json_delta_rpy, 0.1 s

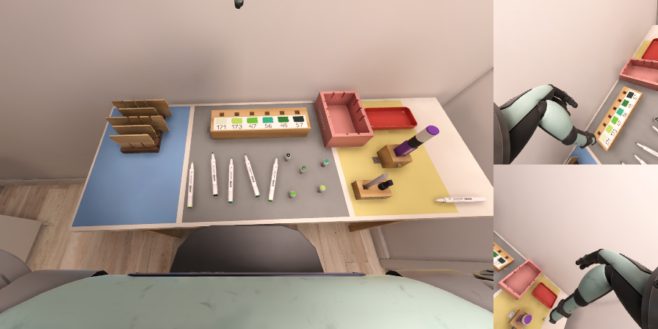R 421 -398 519, 0 0 -100, 100 0 0, 81, tips 13 -10 103, 18 89 104, 3 90 105. L 477 2 415, -13 -2 -99, -97 22 12, 37, tips 13 -4 105, 13 -71 105, 5 -37 62. Base. Head 0 57. Camera 122 -2 552, 43 0 -90, 0 -100 0

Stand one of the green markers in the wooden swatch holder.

{"left": {"position": {"x": -1.2, "y": -3.4, "z": -22.0}, "rotation": {"roll": -1.3, "pitch": 1.6, "yaw": -3.6}, "grip": 0.27, "thumb": {"thumb_x": 0.0, "thumb_y": -3.5, "thumb_z": 0.0}, "index": {"index_x": 0.0, "index_y": 3.2, "index_z": 0.0}}}
